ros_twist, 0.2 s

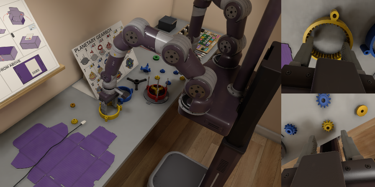R 274 -245 69, -1 0 -100, -37 -93 0, 56. L 458 249 32, 0 0 -100, -10 -100 0, 63. Base. Camera -106 932 948, 37 -64 -67, -83 -55 7

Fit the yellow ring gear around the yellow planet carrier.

right_twist: {linear: {x: 0.000, y: 0.000, z: 0.000}, angular: {x: 0.00, y: 0.00, z: 0.00}}
right_gripper: {position: 0.056}
left_twist: {linear: {x: 0.003, y: -0.001, z: -0.001}, angular: {x: 0.00, y: 0.02, z: 0.00}}
left_gripper: {position: 0.073}
cmd_vel: {linear: {x: 0.000, y: 0.000}, angular: {z: 0.00}}
